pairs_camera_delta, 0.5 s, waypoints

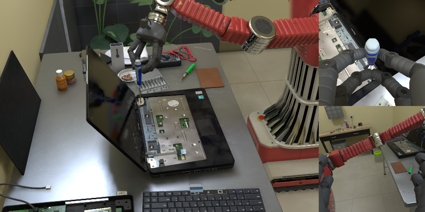R 322 -606 1641, 4 69 -72, -99 14 8, 126, tips 18 -74 147, 18 74 147, -18 74 147, -18 -74 147. L -58 -120 1284, -30 95 -6, -89 -26 38, 12, tips 18 14 145, 18 -15 146, -18 -5 145, -18 4 145. Camera 1582, -3 -80 -60

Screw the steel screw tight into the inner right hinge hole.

R: position x=+0 y=+0 z=+0 | L: position x=+1 y=+3 z=+2 rotation rx=+0.0 ry=+0.6 rz=+0.4 grip=-12 thumb thumb_x=+1 thumb_y=-32 thumb_z=-20 index index_x=-1 index_y=+46 index_z=-34 middle middle_x=+0 middle_y=+42 middle_z=-36 ring ring_x=+0 ring_y=-42 ring_z=-36
